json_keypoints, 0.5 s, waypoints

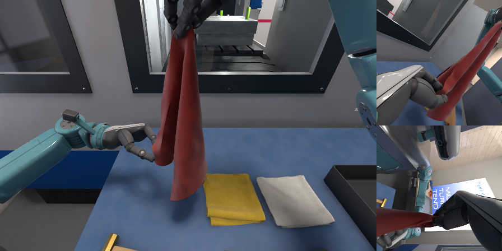R 482 8 438, 25 56 -79, -72 65 24, 0, tips 16 43 125, 22 51 126, 4 49 124. L 488 76 185, -72 -68 -14, -69 72 0, 1, tips 16 -36 124, 21 -53 126, 4 -52 126. Base. Head 0 36. Camera 203 0 468, 81 0 -58, 0 -100 0
{"right": {"points": [451.4, -60.2, 532.5, 488.8, 1.0, 435.8, 474.4, 14.1, 440.6], "thumb": [15.6, 42.9, 124.6], "index": [21.5, 51.1, 125.9], "middle": [3.9, 49.3, 124.3]}, "left": {"points": [574.1, 157.9, 201.8, 480.8, 83.5, 185.1, 495.5, 68.2, 185.1], "thumb": [15.7, -36.1, 124.1], "index": [21.1, -52.8, 125.8], "middle": [4.2, -51.8, 125.6]}, "base": [0.0, 0.0, 0.000], "head": [-0.001, 0.621]}

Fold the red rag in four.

{"right": {"points": [451.0, -59.9, 532.4, 488.9, 1.0, 435.7, 474.7, 14.2, 440.5], "thumb": [18.5, 73.0, 109.5], "index": [18.4, 30.7, 115.9], "middle": [4.8, 41.1, 119.9]}, "left": {"points": [573.4, 158.9, 201.7, 481.3, 83.1, 185.2, 495.2, 68.8, 185.3], "thumb": [15.0, -43.0, 124.5], "index": [21.1, -46.8, 124.8], "middle": [4.2, -46.8, 125.6]}, "base": [-0.4, 0.2, 0.000]}
